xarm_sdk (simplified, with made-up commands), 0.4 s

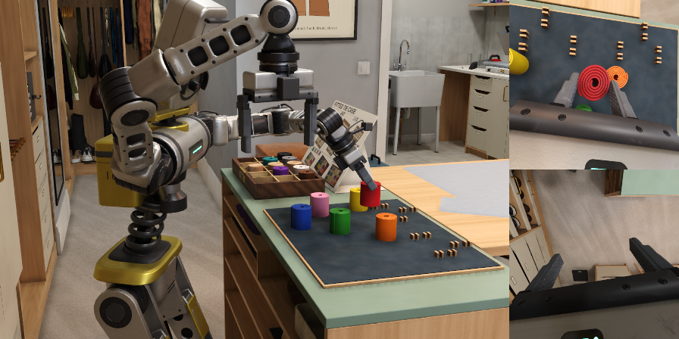R 378 -413 390, 0 0 -100, 81 59 0, 110. L 535 229 149, 54 14 -83, 27 -96 1, 49. Base. Camera 532 -1431 602, -18 95 -24, 98 19 -1
right.set_servo_cartesian([378.4, -413.1, 390.5, 179.9, -0.1, 126.0])
right.set_gripper_position(850)
left.set_servo_cartesian([534.6, 228.9, 149.3, 179.4, -34.1, 15.8])
left.set_gripper_position(378)
base.move(0.0, 0.0, 0.0)

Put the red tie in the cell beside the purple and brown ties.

right.set_servo_cartesian([378.3, -413.1, 390.5, 179.9, -0.1, 126.0])
left.set_servo_cartesian([469.0, 312.3, 148.2, 180.1, -33.9, 27.2])
left.set_gripper_position(367)
